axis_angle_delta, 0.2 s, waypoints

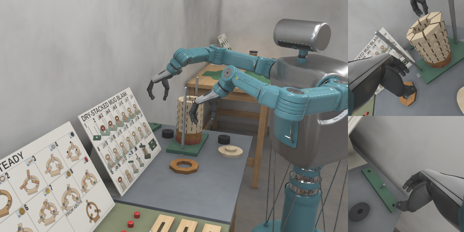R 656 -300 173, 0 0 -100, 91 -42 0, 41, tips 15 19 125, 21 75 125, 4 75 125. L 546 41 165, 0 -1 -100, -87 49 0, 42, tips 15 -18 124, 21 -75 126, 4 -75 126. Base. Camera 1035 1387 652, -25 -92 -31, -97 25 4

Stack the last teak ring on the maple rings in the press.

right position: 0.0 0.0 0.0; gripper: 4.1; thumb: 0.0 0.0 0.0; index: 0.0 0.0 0.0; middle: 0.0 0.0 0.0
left position: 2.0 2.7 -4.3; rotation: -0.03 -0.02 1.00 1.0; gripper: 4.2; thumb: 0.0 0.1 0.0; middle: 0.0 0.0 0.0
base: 0.0 0.0 0.0
